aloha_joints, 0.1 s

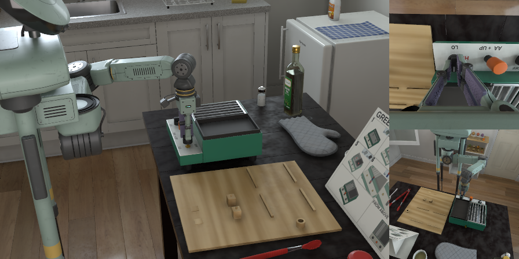R joints -88 95 79 119 80 97 154, 594 197 121, 0 -1 -100, 10 99 -1, 11. Torso joints 617. Base. Camera 150 -1312 939, 27 85 -45, 95 -31 -4
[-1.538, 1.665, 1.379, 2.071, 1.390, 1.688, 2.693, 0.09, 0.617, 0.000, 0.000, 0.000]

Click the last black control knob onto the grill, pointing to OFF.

[-1.544, 1.653, 1.394, 2.085, 1.413, 1.675, 2.697, 0.00, 0.617, 0.000, 0.000, 0.000]
